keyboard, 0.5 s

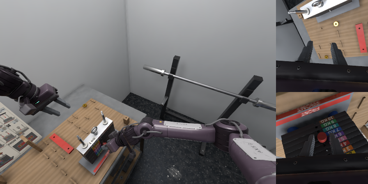R -165 643 258, -68 72 10, -47 -34 -81, 34. L -320 405 309, 31 92 24, -78 39 -49, 42. Base. Camera 761, 0 70 72, 100 0 0

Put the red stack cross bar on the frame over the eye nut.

R> d94 r51 w9 i2 q1 l4 L> a28 f54 w1 k4 q5 j3 z6
